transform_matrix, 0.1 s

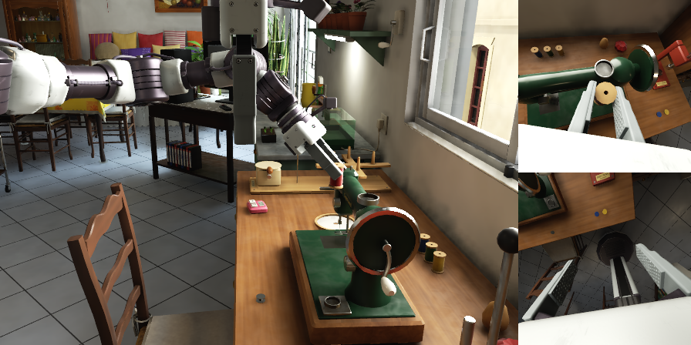R 480 39 483, 0 0 -100, 0 -100 0, 104. L 681 391 296, 64 -29 -71, -41 -91 0, 27. Camera 477 -493 594, 4 95 -31, 100 -4 0
right matrix: 1.000 0.001 -0.001 0.480 0.001 -1.000 -0.001 0.039 -0.001 0.001 -1.000 0.483; gripper: 0.104
left matrix: 0.647 -0.411 0.642 0.681 -0.291 -0.912 -0.290 0.391 0.705 0.000 -0.709 0.296; gripper: 0.027

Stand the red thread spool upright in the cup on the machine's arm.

right matrix: 1.000 0.001 0.000 0.480 0.001 -1.000 0.000 0.039 0.000 0.000 -1.000 0.483
left matrix: 0.644 -0.421 0.639 0.684 -0.298 -0.907 -0.297 0.393 0.704 0.001 -0.710 0.300; gripper: 0.016
